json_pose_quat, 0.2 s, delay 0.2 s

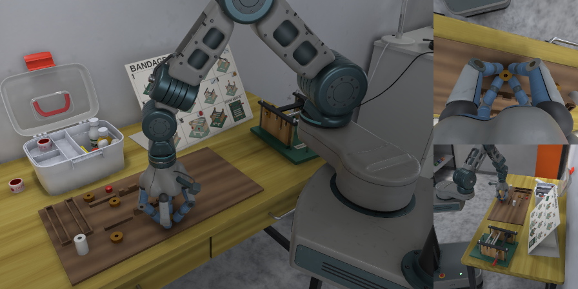R 468 138 25, 0 0 -100, 82 57 0, 21, tips 0 -20 156, 20 0 156, 0 20 156, -20 0 156. Base. Camera 32 637 624, 44 -73 -52, -86 -52 0
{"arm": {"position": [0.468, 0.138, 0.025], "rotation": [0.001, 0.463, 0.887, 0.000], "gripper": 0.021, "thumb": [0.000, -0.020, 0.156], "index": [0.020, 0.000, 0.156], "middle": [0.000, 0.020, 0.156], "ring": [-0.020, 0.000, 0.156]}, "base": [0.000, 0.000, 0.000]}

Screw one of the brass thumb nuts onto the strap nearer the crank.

{"arm": {"position": [0.467, 0.131, 0.048], "rotation": [0.002, 0.453, 0.892, 0.001], "gripper": 0.006, "thumb": [0.000, -0.012, 0.152], "index": [0.008, 0.000, 0.150], "middle": [0.000, 0.008, 0.150], "ring": [-0.007, 0.000, 0.150]}}
